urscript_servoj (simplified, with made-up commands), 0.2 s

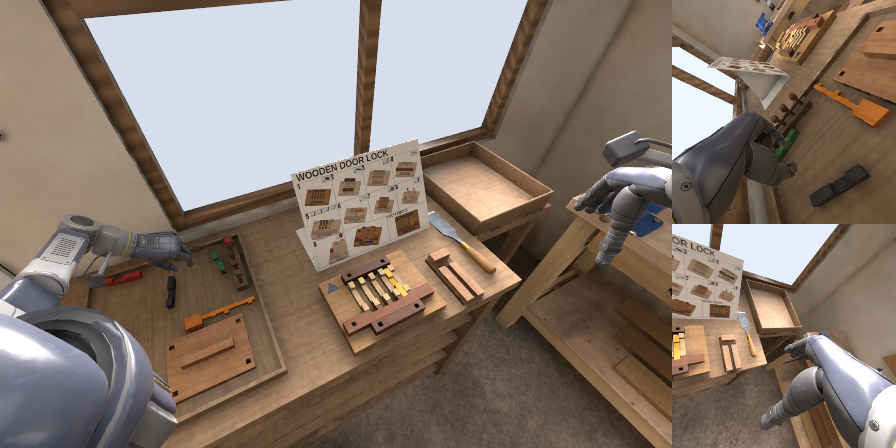R joints 50 84 -56 99 63 -97 37, 537 -245 405, -1 0 -100, 100 0 -1, 96, tips 15 -12 123, 21 106 124, 4 106 125, -13 107 122, -28 104 102. L joints 81 66 -84 33 119 -78 -118, 422 576 91, 22 1 -97, -56 82 -12, 12, tips 15 -28 125, 15 -66 125, 6 -43 74, -10 -40 66, -21 -40 60. Torso joints 686. Base. Head 20 45. Camera 119 21 729, 66 24 -71, 34 -94 -1
right: servoj([0.8713, 1.4742, -0.9724, 1.7230, 1.1000, -1.6862, 0.6490])
right: rq_move(0)
right: set_thumb([0.015, -0.012, 0.123])
right: set_index([0.021, 0.106, 0.124])
right: set_middle([0.004, 0.106, 0.125])
right: set_ring([-0.013, 0.107, 0.122])
right: set_little([-0.028, 0.104, 0.102])
left: servoj([1.4184, 1.1530, -1.4743, 0.5797, 2.0769, -1.3586, -2.0534])
left: rq_move(224)
left: set_thumb([0.015, -0.028, 0.125])
left: set_index([0.015, -0.066, 0.125])
left: set_middle([0.006, -0.043, 0.074])
left: set_ring([-0.010, -0.040, 0.066])
left: set_little([-0.021, -0.040, 0.060])
set_torso([0.686])
set_base([0.000, 0.000, 0.0000])
set_head([0.3420, 0.7877])

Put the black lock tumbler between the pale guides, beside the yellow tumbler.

right: servoj([0.8739, 1.4742, -0.9711, 1.7277, 1.1008, -1.6874, 0.6504])
left: servoj([1.4233, 1.1529, -1.4747, 0.5836, 2.0767, -1.3589, -2.0532])
left: set_thumb([0.016, -0.027, 0.125])
left: set_index([0.015, -0.065, 0.125])
set_base([-0.025, 0.023, 0.0010])
